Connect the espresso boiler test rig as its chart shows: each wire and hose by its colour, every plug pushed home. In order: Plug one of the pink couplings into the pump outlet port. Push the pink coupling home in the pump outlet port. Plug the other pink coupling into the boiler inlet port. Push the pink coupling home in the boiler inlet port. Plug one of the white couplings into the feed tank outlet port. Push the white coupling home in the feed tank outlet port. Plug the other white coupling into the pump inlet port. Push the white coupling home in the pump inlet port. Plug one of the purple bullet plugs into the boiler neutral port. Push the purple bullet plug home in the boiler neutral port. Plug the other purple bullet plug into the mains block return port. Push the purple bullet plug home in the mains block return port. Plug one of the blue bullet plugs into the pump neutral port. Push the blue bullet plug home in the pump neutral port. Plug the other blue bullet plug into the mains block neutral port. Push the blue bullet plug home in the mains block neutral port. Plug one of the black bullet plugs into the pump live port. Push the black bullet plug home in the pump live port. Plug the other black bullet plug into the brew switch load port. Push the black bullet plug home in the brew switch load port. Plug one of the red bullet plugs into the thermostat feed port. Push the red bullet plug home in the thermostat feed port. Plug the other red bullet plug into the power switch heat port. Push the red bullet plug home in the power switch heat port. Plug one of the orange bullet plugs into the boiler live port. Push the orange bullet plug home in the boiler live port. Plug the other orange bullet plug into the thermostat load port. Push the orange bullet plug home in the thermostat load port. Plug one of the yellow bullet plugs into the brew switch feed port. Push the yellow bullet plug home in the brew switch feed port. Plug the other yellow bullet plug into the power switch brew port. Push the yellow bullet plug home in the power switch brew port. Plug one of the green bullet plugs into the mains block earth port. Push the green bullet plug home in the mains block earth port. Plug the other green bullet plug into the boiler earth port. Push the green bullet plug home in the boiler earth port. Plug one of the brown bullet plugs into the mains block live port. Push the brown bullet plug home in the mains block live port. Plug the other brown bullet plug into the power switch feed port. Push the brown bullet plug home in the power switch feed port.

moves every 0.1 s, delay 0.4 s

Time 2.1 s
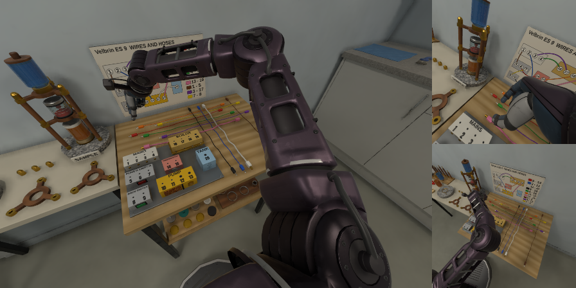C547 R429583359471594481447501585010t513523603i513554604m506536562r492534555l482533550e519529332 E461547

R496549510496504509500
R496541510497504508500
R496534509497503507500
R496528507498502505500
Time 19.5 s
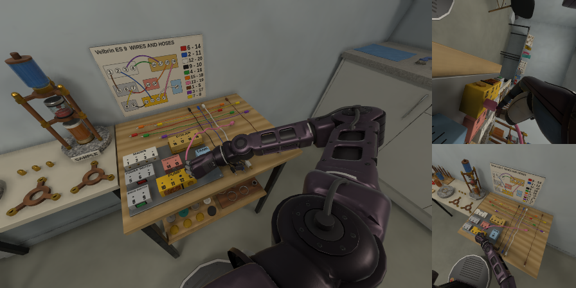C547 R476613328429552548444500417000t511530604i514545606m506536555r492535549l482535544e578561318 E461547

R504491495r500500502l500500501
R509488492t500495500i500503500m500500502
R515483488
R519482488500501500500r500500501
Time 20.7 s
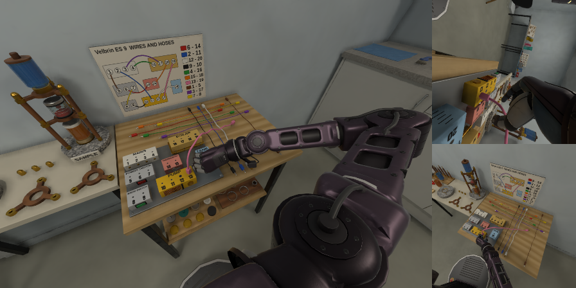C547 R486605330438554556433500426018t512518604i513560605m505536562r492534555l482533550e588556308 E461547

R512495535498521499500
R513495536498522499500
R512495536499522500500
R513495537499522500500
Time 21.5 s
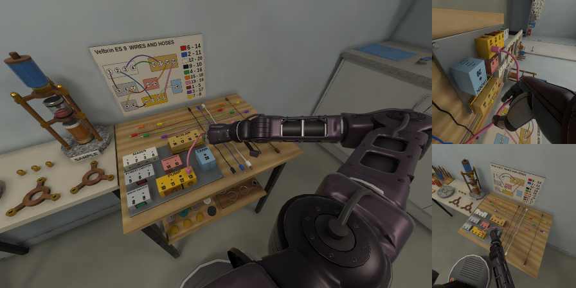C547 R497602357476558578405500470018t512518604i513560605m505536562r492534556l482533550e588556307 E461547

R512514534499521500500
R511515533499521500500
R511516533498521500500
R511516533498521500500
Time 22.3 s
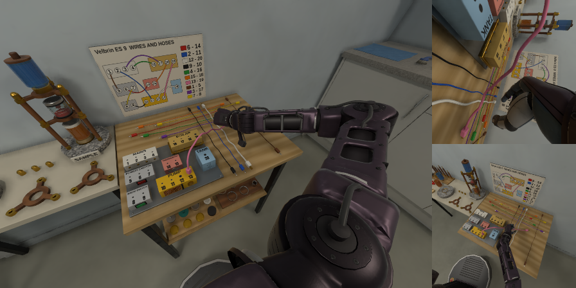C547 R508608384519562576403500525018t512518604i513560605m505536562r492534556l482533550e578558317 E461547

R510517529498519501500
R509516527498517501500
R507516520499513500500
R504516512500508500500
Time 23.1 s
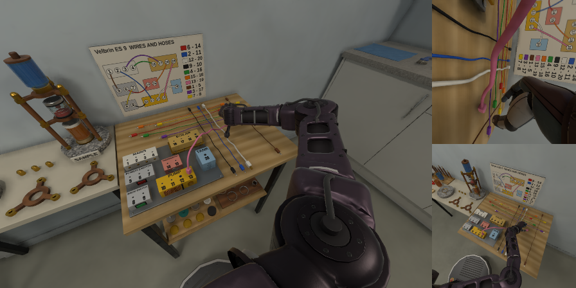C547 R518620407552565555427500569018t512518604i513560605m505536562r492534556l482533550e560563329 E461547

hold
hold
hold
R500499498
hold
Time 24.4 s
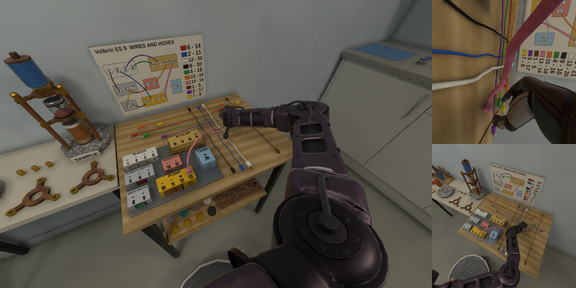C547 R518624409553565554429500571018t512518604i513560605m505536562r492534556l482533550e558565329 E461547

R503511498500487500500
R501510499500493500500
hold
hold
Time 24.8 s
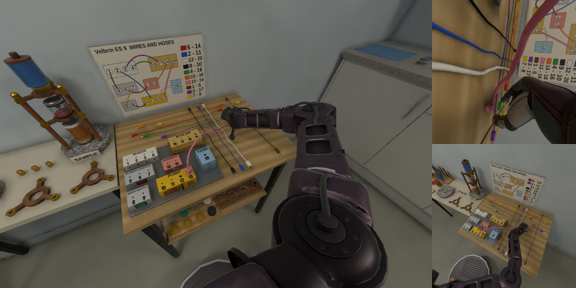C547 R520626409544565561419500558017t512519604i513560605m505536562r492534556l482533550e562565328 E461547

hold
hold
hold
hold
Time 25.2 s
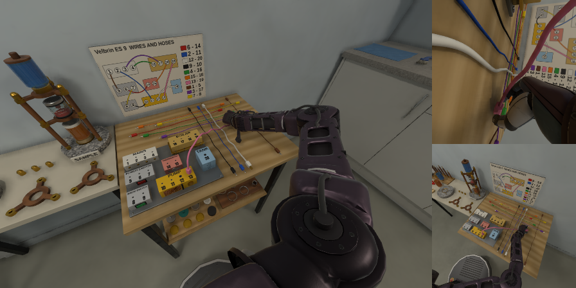C547 R520630409536565566412500548017t512519604i513560605m505536562r492534556l482533550e563566327 E461547

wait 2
Rt500504500i500495500
hold
Rt500504500i500495500
Rt500503500i500495500
Rt500503500i500495500
Rt500503500i500495500
Rt500503500i501494500
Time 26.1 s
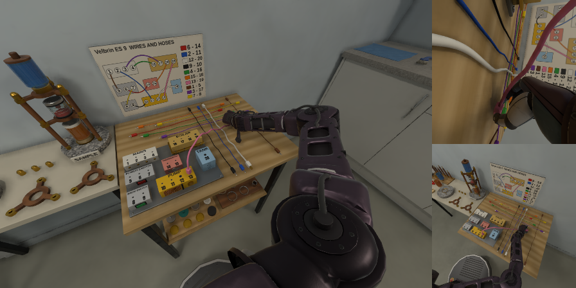C547 R520630409536565566412500548012t512522604i513556605m505536562r492534556l482533550e563566327 E461547

Rt500504500i501494500
Rt500504499i501495498
Rt501511496i502489495m500500498r500500498l500500498
Rt502518493i503483492m500500497
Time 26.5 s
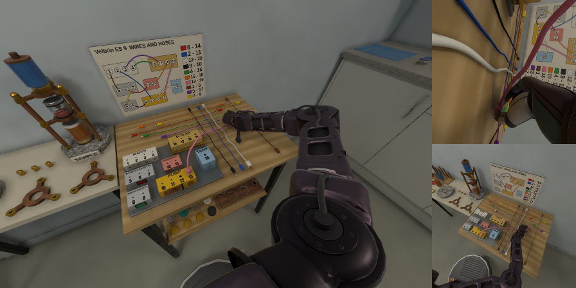C547 R520630409536565566412500548006t513525604i513551606m505536562r492534556l482533550e563566327 E461547

Ri503484493r500500497l501500498
Rm500500497l501500498
Ri502484493r500500498
Ri501483493m500500497r500500498l500500498
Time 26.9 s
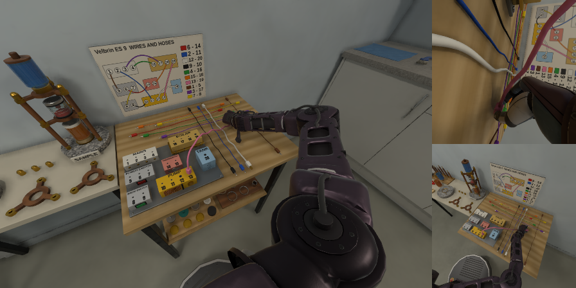C547 R520630409536565566412500548005t513526604i514549605m505537562r492534555l482533550e563566327 E461547

hold
Rt503516495m500500497r500500498l500500498
hold
R500499500t506515495i498483492m500500498r500500498l500501498
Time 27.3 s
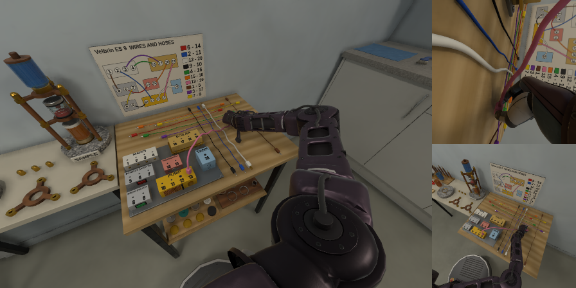C547 R520630409536565566412500548003t512527604i515549605m505537558r492534552l483533547e563566327 E461547

hold
Rt507516494m500501498r500501498
hold
R499499499
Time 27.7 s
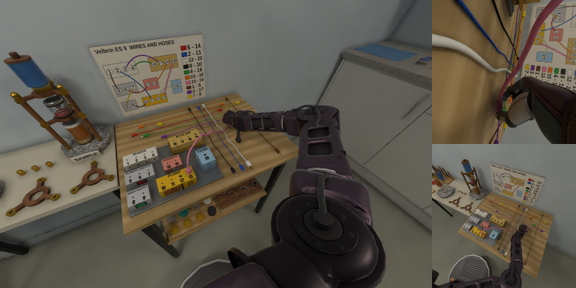C547 R520630410536565566412500548002t511528604i519548605m505537555r492534550l482533545e563566327 E461547

Ri501484493r499501499l500501499
hold
R498493497e500493501
R495485496t501517494r500501499e503490500
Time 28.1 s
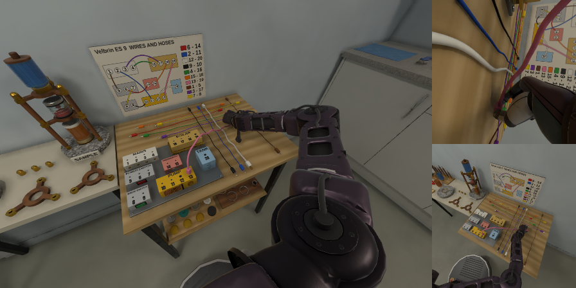C547 R520630410536565566412500548004t515527604i515549605m505538553r492535548l482534543e563566327 E461547

R490481492496504503500
R485484488490508506500t499516494r500501500
R481487486486512509500
R479491484485512510500
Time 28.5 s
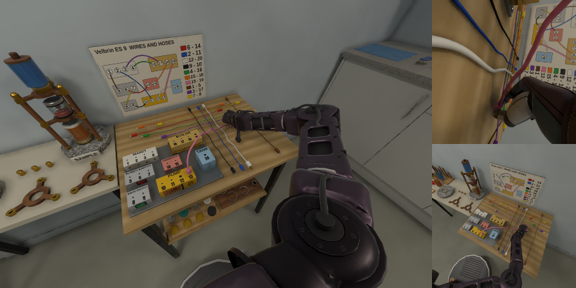C547 R520629409536565566412500548004t517527604i513549605m505538553r491535547l482535543e563566327 E461547

R479492484485513511500
R479492484486512511500
R480491485486512512500
R481489486487512512500t499516494
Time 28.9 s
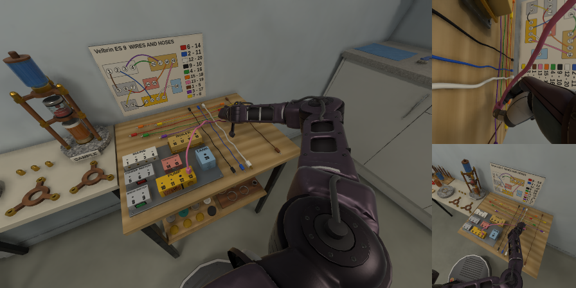C547 R514623405537576553418500557004t516527604i513549605m505538553r491536547l482535543e563561327 E461547

R482485487488513513500
R484482487488513513500
R488479489489513514500
R490477491489512515500
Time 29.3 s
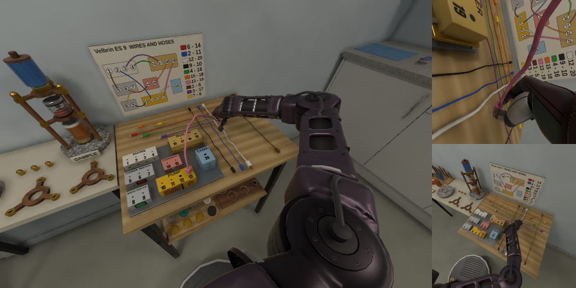C547 R507620398531590532429500570004t516527604i513549605m505538553r491536547l482535543e560559329 E461547

R492475493490512515500
R493475493491512515500
R491476492491513516500e506493498
R489480489492512516500e507494497
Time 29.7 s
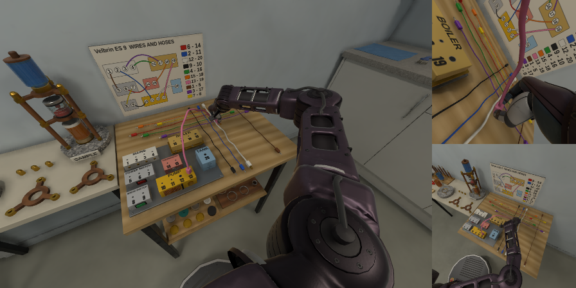C547 R501614394518597513442500581004t514527604i513549605m505538553r491536547l482535543e559557330 E461547

R486484487493512517500e506497498
R484488484493512517500t500516494e507500497
R482493483494513517500e506501497
R481496483495512517500
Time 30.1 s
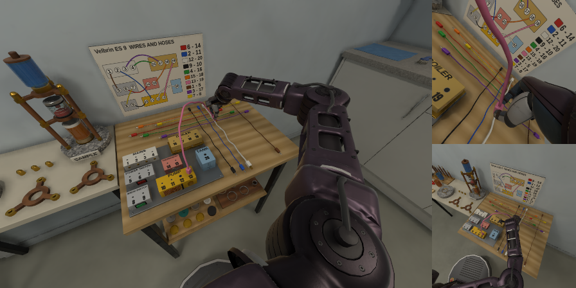C547 R497605390498600499456500590004t514527604i513549605m505538553r491536547l482535543e561555329 E461547

R481499482495512517500
R481501482496512518500
R482503482497512518500
R482505482497512517500
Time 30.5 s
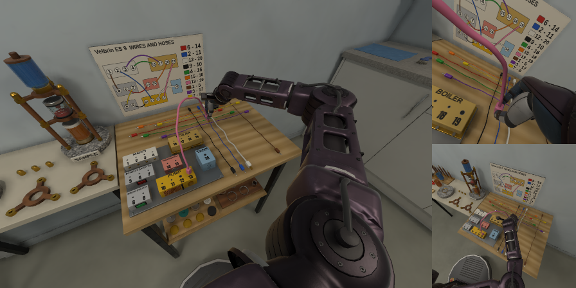C547 R490601385475597493471500596004t513527604i513549605m505538553r491536547l482535543e563555328 E461547

R486509486498509513500
R490513490499505508500
R495511495
hold
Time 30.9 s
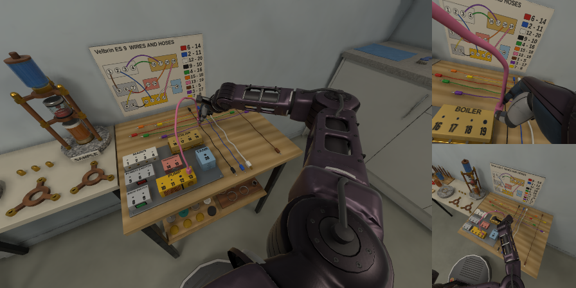C547 R482602378453588494487499599004t512527604i513549605m505538553r491536547l482535543e566556326 E461547

hold
hold
R500505501500500498500
R501510503500500496500
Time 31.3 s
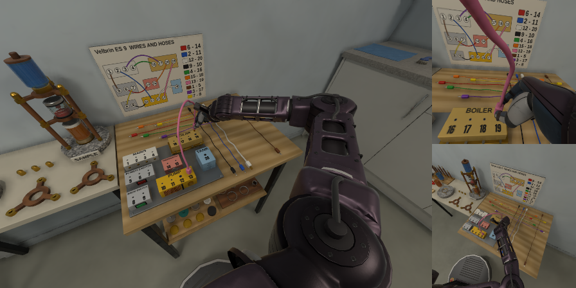C547 R478606375444583496493500600004t512527604i513549605m505538553r491536547l482535543e566559326 E461547

R501512503
R500509501
R500506499
R499503499
R500503499501501500500t503517494
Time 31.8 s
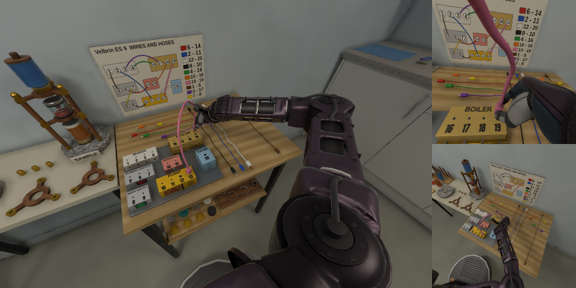C547 R479608376446584496493500600004t512527604i513549605m505538553r491536547l482535543e565559327 E461547

R499503499
R500503498
R499502499
hold
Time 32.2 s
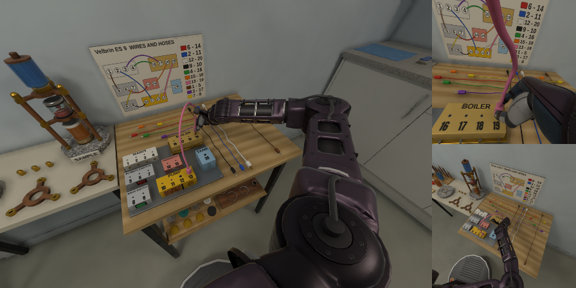C547 R479611376447585496493500600004t512527604i513549605m505538553r491536547l482535543e564560327 E461547

R499501499
hold
hold
R499501499t503520493i503481492
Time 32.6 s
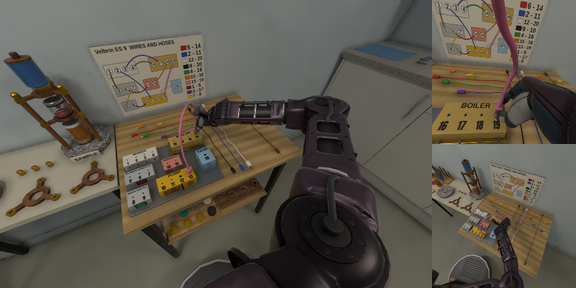C547 R479612376447585497494500600004t512527604i513549605m505538553r491536547l482535543e564561327 E461547

R499502499t504524490i504477488
R498504499i504476488
R497505499t504525490i503475487
R497506499
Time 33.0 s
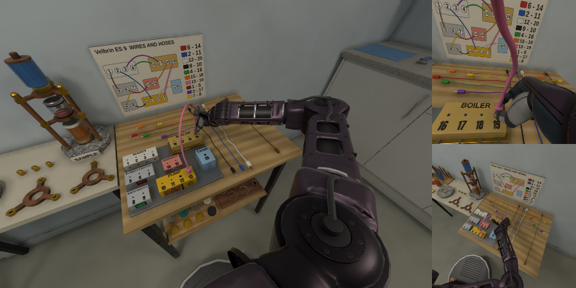C547 R479612376447585497494499600004t513527604i514549605m505538553r491536547l482535543e564561327 E461547

R498507499
hold
hold
hold
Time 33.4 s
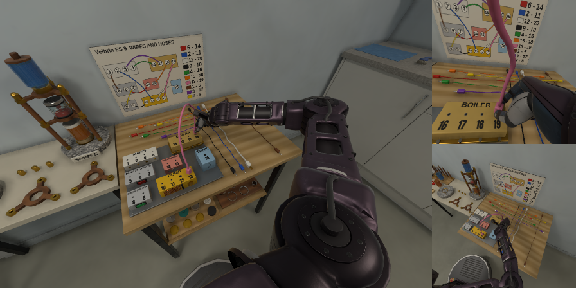C547 R478612377447585497494499600003t513527604i514548605m505538553r491536547l482535543e564561327 E461547

R499502499t501513496i502487495
R499501499t500500499i500499500
R499500499t500498500i500502500
R499498499t500496500i499504500
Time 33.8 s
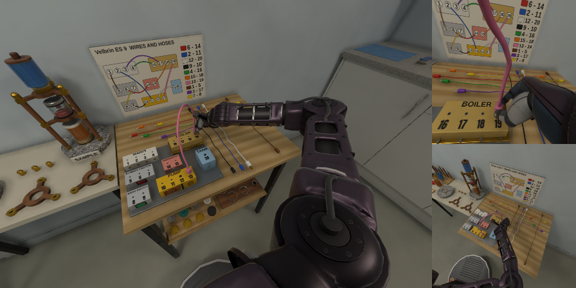C547 R478613377447585497494499600003t513527604i513549605m505538552r491536547l482535543e563562328 E461547

R499496499
R500494499i500502500
R500491499i500502500m500500502r500500501l500499501
R499489499t500505500i501495500m500499510r500497508l501498508
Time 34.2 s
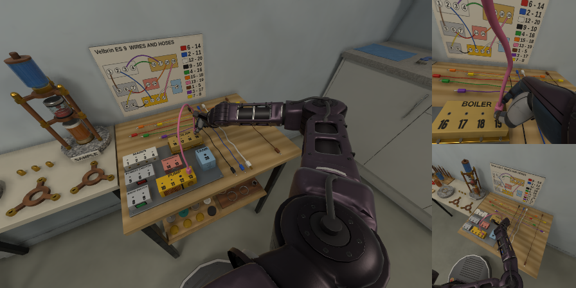C547 R478613376447585497494500600006t513525604i513550605m505538552r491536547l482535543e563562327 E461547

R498488499i500495500
R498490499
Rt499503500i500495500r500500502
Rt500503500i501495500
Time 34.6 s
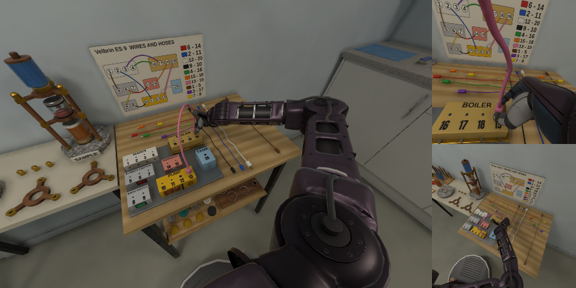C547 R478612376447585497494500600010t513523604i513553605m505538553r491536547l482535543e564561327 E461547

Ri501495500
R499500499t500503500i501494499
Rt500504500i501494498
Rt500505500i501493498
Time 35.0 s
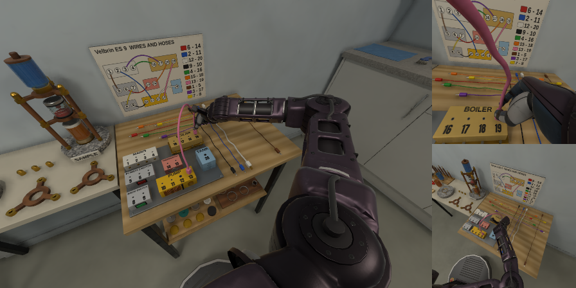C547 R478608376447585497494500600002t513528604i513548606m505537562r492533555l482533550e564560327 E461547

Ri500498499
Rt501510497i502487496m500500499l500500499
Rt502521491i504477489m500500497r500500498l500500498
Rt503528486i506471483
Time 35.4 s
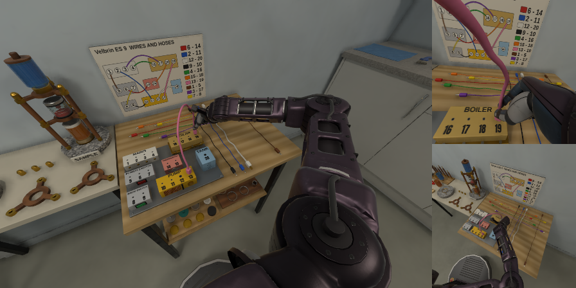C547 R478608376447585497494500600000t513529605i514545606m505537562r492534555l482533550e564560327 E461547

R500503500m500500497r500500497l501500498
R500504500i506471484m500500497l501500498
R501506500t503527487r500500498
R500507500m500500497r500500498l500500498
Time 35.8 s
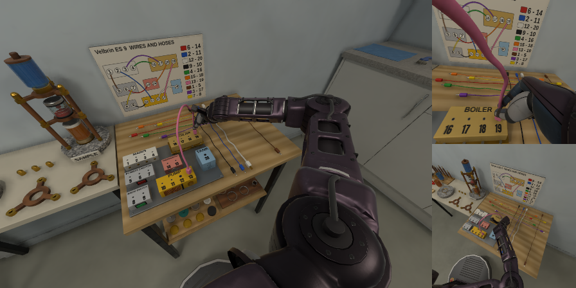C547 R478608376447585497494500600000t513530605i514544606m505537561r492534555l482533550e564560327 E461547

R500509499r500500498l500500498
R500510499m500500498r500500498
R500511499m500500498r500500498l500500498
R501512500m500500498r500501498
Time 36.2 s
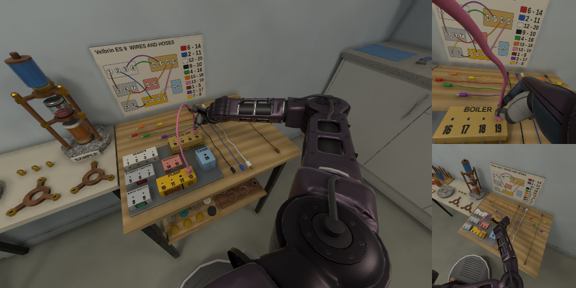C547 R478608377447585497494499600000t513530604i514544606m505537557r492533552l483533547e564560327 E461547

R500513500m500501498l500501498
R500514500
Rr500501499
Rl500501499
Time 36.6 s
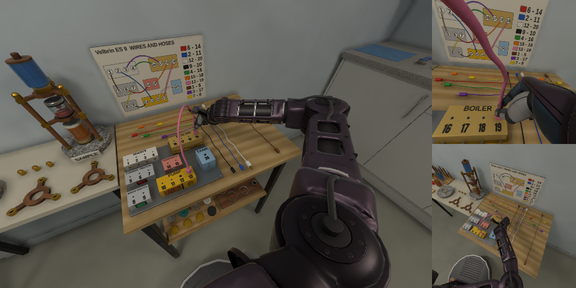C547 R478609377446584498494499600000t513530604i514543606m505537555r492533550l482533545e564561328 E461547

R500509499
Rr499501499
hold
R500508500t503526488i506473485
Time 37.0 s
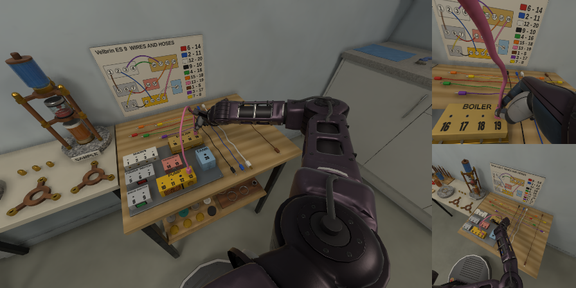C547 R478611377446584498494499600000t513530604i514544606m505538553r492534548l482534543e564561328 E461547

R499507500t501517493i503483492m500499503r500500501l500500502
R499505500t500502498i500501498m500500505r500499505l500499503
R498504499t500494500i499510500m500499508r500499507l500499505e499496501
R499503499t499493500i498511499r500499506
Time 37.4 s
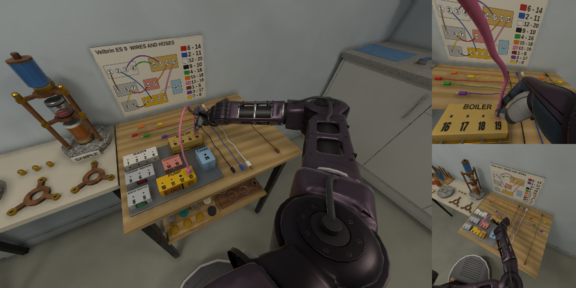C547 R478611377446584498494499600000t513530604i514544606m505538553r491535547l482535543e564561328 E461547

R499500500t498492501i498511500m500499504r500499504
R499497499t499497501m500500502r500500502l500500501
R499496499i500501500r500500501l500500501
R501494499t500501500
